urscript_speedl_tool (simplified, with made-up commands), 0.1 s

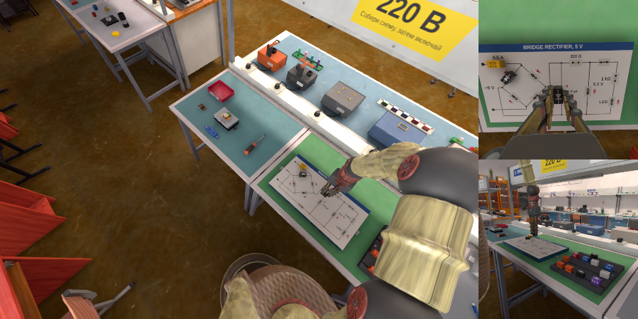R 424 935 299, 0 100 -1, 71 -1 -70, 19. Base. Camera 1054, 0 89 45, 100 0 0

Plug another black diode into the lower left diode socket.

speedl(in_tool([-0.028, -0.171, 0.000, 0.03, -0.05, -0.75]), a=5)
rq_move(254)
set_base([0.000, 0.000, 0.00])
